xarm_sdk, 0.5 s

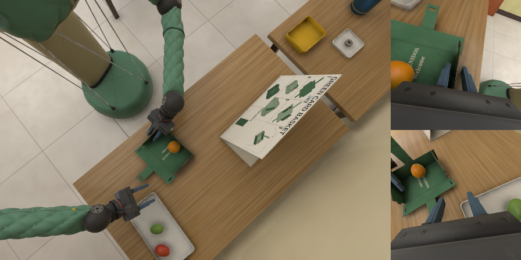R 744 -440 864, 43 57 -70, 81 -58 3, 53. L 621 -229 803, -17 -72 -67, -97 23 0, 26. Camera 847 -244 1759, -7 14 -99, 87 49 0
right.set_servo_cartesian([744.1, -439.6, 864.0, 177.9, -45.7, 55.9])
right.set_gripper_position(412)
left.set_servo_cartesian([621.1, -228.5, 802.9, -179.9, -47.6, -103.6])
left.set_gripper_position(201)

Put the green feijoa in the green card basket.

right.set_servo_cartesian([811.5, -540.4, 859.2, 179.0, -52.4, 43.3])
right.set_gripper_position(518)
left.set_servo_cartesian([620.8, -228.4, 803.5, -179.4, -48.0, -104.0])
left.set_gripper_position(0)
